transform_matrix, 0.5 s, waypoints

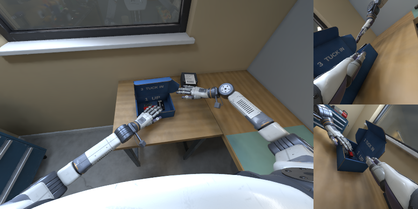R 561 -271 941, 18 29 -94, 50 80 34, 29, tips 55 104 75, 27 144 96, 1 152 103, -17 142 101, -40 125 83. L 480 -23 865, 35 -36 -87, -56 66 -50, 30, tips 55 -104 74, 26 -145 94, 4 -153 102, -18 -145 97, -40 -122 85. Base. Head -7 52. Camera 122 -9 1502, 61 -7 -79, -12 -99 0
right matrix: -0.850 0.496 0.179 0.561 0.527 0.798 0.293 -0.271 0.003 0.343 -0.939 0.941; gripper: 0.029; thumb: 0.055 0.104 0.075; index: 0.027 0.144 0.096; middle: 0.001 0.152 0.103; ring: -0.017 0.142 0.101; little: -0.040 0.125 0.083
left matrix: -0.751 -0.558 0.352 0.480 -0.659 0.662 -0.357 -0.023 -0.034 -0.500 -0.865 0.865; gripper: 0.030; thumb: 0.055 -0.104 0.074; index: 0.026 -0.145 0.094; middle: 0.004 -0.153 0.102; ring: -0.018 -0.145 0.097; little: -0.040 -0.122 0.085
base: 0.000 0.000 0.000
head: -0.117 0.909

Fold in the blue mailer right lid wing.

right matrix: -0.713 0.660 0.235 0.534 0.701 0.671 0.242 -0.191 0.002 0.338 -0.941 0.940; gripper: 0.030; index: 0.027 0.143 0.096; middle: 0.008 0.155 0.100; ring: -0.017 0.145 0.097
left matrix: -0.756 -0.560 0.338 0.479 -0.654 0.670 -0.352 -0.022 -0.029 -0.487 -0.873 0.856; gripper: 0.027; index: 0.029 -0.139 0.102; middle: 0.004 -0.152 0.103; little: -0.040 -0.123 0.084
